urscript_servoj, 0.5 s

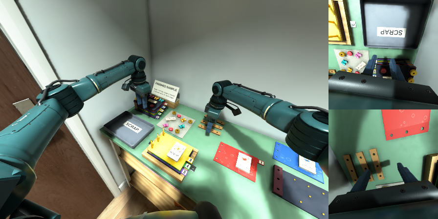R joints 85 4 -98 39 93 -81 -38, 613 -76 860, 0 -1 -100, -96 28 -1, 77. L joints 81 35 -73 60 78 -97 -5, 592 288 933, -1 -1 -100, 48 87 -1, 38. Torso joints 367. Base. Camera 112 25 1308, 76 22 -61, 28 -96 0
servoj([1.4870, 0.0649, -1.7094, 0.6835, 1.6176, -1.4192, -0.6644]) # right
rq_move(77) # right
servoj([1.4210, 0.6077, -1.2682, 1.0500, 1.3667, -1.7015, -0.0944]) # left
rq_move(167) # left
set_torso([0.367])
set_base([0.000, 0.000, 0.0000])

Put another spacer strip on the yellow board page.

servoj([1.4312, 0.0247, -1.7099, 0.6076, 1.5930, -1.3766, -0.6916]) # right
